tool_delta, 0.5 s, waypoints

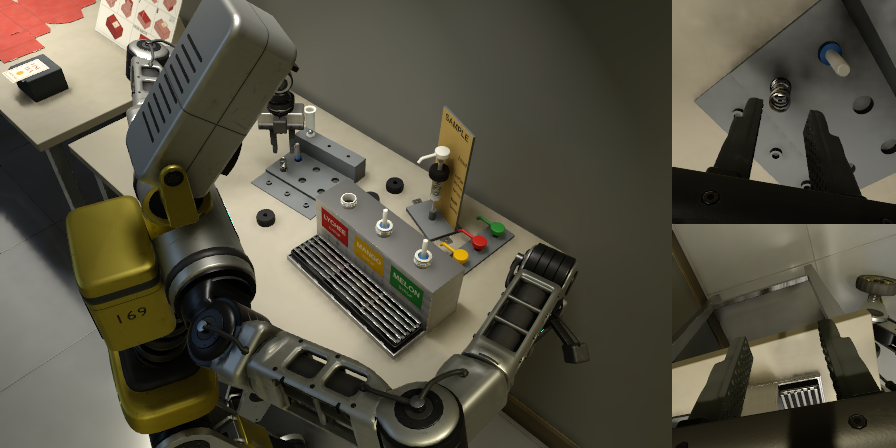R 273 818 505, 0 100 0, -76 0 -65, 50. L -136 977 1221, -1 100 0, 100 1 -1, 32. Base. Camera 1062, 0 72 70, 100 0 0

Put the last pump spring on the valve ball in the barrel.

R500500500 L498499536499500500500 B500500500
